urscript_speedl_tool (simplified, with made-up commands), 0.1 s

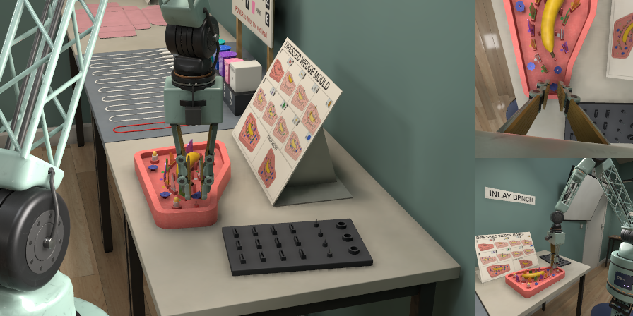R -89 780 1523, 0 100 0, 100 0 2, 21. Base. Camera 1653, 0 42 91, 100 0 0

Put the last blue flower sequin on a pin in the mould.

speedl(in_tool([0.000, -0.006, 0.039, 0.00, 0.00, 0.00]), a=5)
rq_move(229)
set_base([0.000, 0.000, 0.00])
